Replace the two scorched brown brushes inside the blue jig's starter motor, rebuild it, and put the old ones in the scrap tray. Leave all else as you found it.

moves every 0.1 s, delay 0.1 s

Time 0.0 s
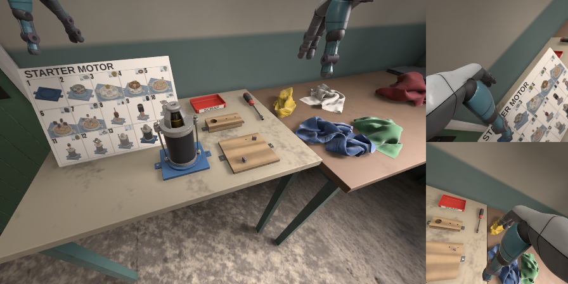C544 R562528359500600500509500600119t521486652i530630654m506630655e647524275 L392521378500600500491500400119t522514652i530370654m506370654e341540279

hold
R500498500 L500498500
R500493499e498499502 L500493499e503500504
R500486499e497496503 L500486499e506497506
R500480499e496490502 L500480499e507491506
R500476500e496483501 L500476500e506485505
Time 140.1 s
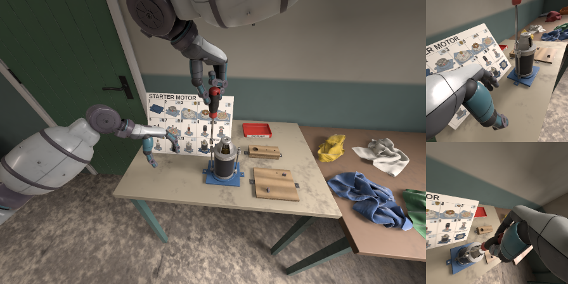C544 R498556363509598484589499545011t525537653i524582654m509555579e566475312 L449619361523595480434500425084t522494653i533390655m509390654e350598267

R499500499500559499500
R500501500500547499500e485510508
R501501501499536499500
R500499499499530500500e493500501
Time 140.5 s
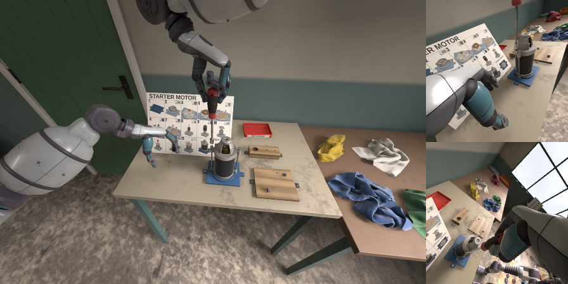C544 R497556362498598482598498479011t525537653i524582654m509555579e560478315 L449619361524595480434500425084t522494653i533390655m509390654e350598267

R499500498499527500500t502541482e484485492
R499499499500518500500e481479489
R499498500500508500500
hold
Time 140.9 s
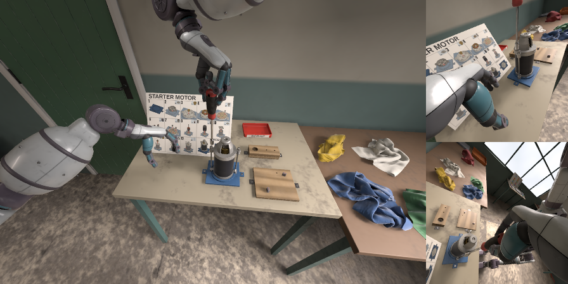C544 R496556362491598483583498444011t524537653i524582655m509555579e554474313 L449619361524595480434500425084t522494653i533390655m509390654e350598268

hold
hold
hold
hold
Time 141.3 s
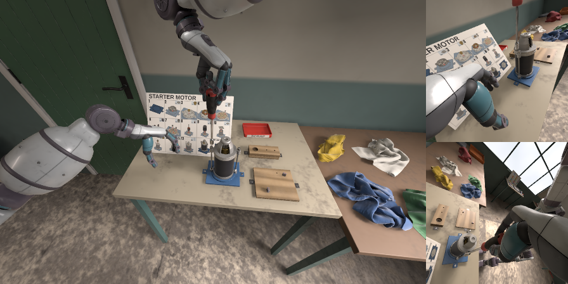C544 R496556362491598483583498444011t524537653i524582655m509555579e554474312 L449619361524595480434500425084t522494653i534390655m509390654e350598267

hold
hold
R500503501499500500500
R500506501497500501500
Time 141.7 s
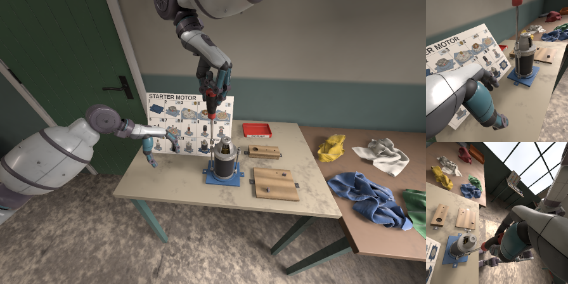C544 R496556362491598483583498444011t524537653i524582655m509555579e554474313 L449619361524595480434500425084t522494653i534390655m509390654e350598268

R500508501
R500508501499496501500
R500507500500475500500e496497498
R500507500500453500500e497491494
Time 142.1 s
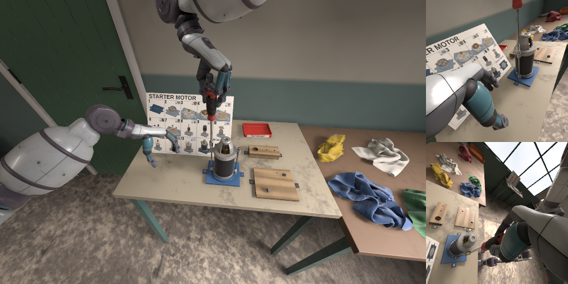C544 R496558363491597480585497448011t523537652i524582654m509555579e554475314 L449619361524595480434500425084t522494653i534390655m509390654e350599268

R499506500500440499500e504486491
R499506500500437499500e515484488
R500506500501437500500e526483486
R501506500500437500500e539490488
